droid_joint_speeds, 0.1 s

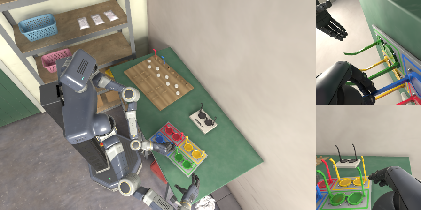R joints 79 70 -52 26 114 -102 -48, 412 -558 117, 8 75 -66, 96 12 24, 96, tips 15 -12 123, 21 106 124, 4 106 125, -13 107 122, -28 104 102. L joints -52 84 -122 51 21 -76 36, 435 -323 99, 93 28 -24, -29 96 -1, 0, tips 14 -40 123, 24 -53 125, 7 -54 125, -10 -42 57, -22 -42 52. Torso joints 575. Base. Camera 176 -744 1274, 20 52 -83, 93 -36 0

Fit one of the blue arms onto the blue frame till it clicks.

[0.01, 0.00, 0.00, 0.02, 0.00, 0.00, 0.01, 0.00, 0.000, 0.000, 0.000, 0.000, 0.000, 0.000, 0.000, 0.000, 0.000, 0.000, 0.000, 0.000, 0.000, 0.000, 0.000, 0.01, 0.04, -0.01, 0.04, 0.03, -0.01, -0.01, 1.00, 0.000, 0.000, 0.000, 0.000, 0.000, 0.000, 0.000, 0.000, 0.000, 0.000, 0.000, 0.000, 0.000, 0.000, 0.000, -0.002, 0.000, 0.000, 0.00]
